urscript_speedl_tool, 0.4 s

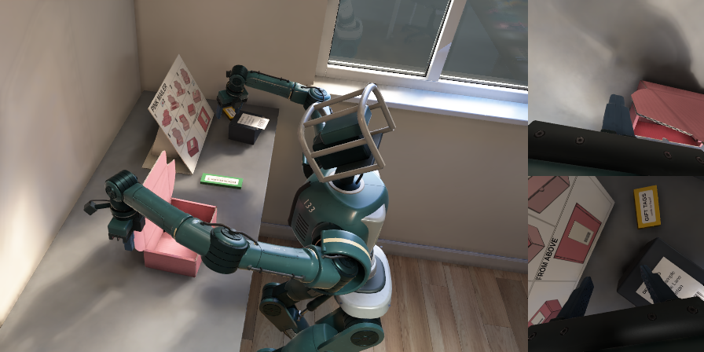R -49 1072 1669, -17 95 26, 85 0 53, 74. L -268 1001 882, 0 100 0, 19 0 98, 0. Base. Camera 2031, 6 64 77, 100 -9 0

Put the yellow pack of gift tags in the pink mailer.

speedl(in_tool([0.154, 0.135, 0.112, -0.02, 0.05, 0.14]), a=5) # right
rq_move(83) # right
speedl(in_tool([0.000, 0.000, 0.000, 0.00, 0.00, 0.00]), a=5) # left
rq_move(255) # left
set_base([0.000, 0.000, 0.000])
